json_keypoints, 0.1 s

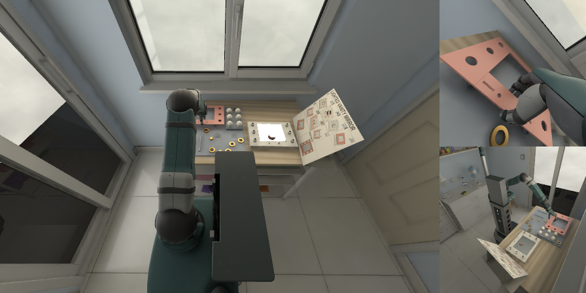R 62 -689 810, -1 0 -100, -1 -100 0, 40, tips 15 19 124, 21 74 125, 4 75 125. Base. Head -90 52. Camera -60 97 1528, 0 -62 -79, -100 0 0
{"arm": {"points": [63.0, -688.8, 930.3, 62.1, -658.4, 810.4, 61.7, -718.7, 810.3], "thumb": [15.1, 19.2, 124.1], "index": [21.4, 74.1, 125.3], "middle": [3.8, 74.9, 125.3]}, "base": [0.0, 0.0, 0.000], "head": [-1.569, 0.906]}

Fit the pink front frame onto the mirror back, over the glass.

{"arm": {"points": [63.9, -656.0, 960.2, 62.9, -634.1, 840.0, 62.7, -679.5, 840.3], "thumb": [17.0, 43.3, 118.3], "index": [20.8, 58.1, 121.3], "middle": [4.0, 65.9, 123.0]}, "base": [0.2, 0.0, 0.000], "head": [-1.567, 0.906]}
